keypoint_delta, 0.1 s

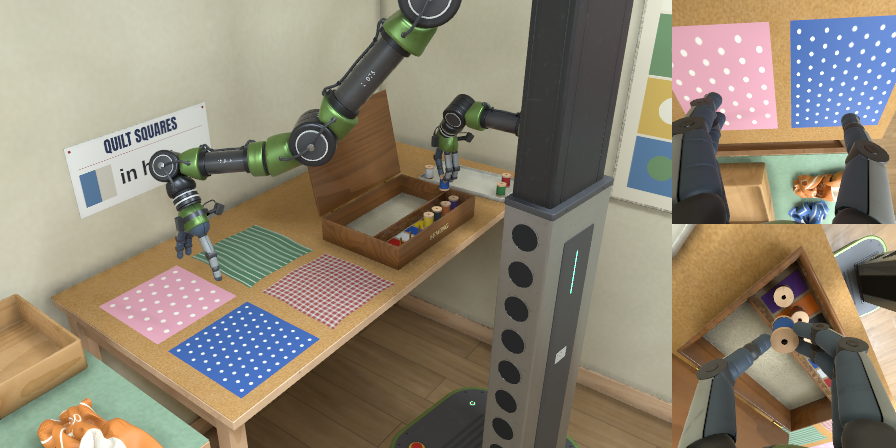R 300 821 1807, 0 100 1, 33 0 -94, 23, tips 0 -21 145, 12 18 146, -12 18 146. L -348 798 1307, 0 100 0, 67 0 -74, 126, tips 0 75 145, 12 -74 147, -12 -74 147. Base. Camera 965, -2 48 88, 100 4 0

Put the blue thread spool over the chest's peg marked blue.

R468500451500501484496501514t500509497i500491497m500493497 L500500500500500500500500500
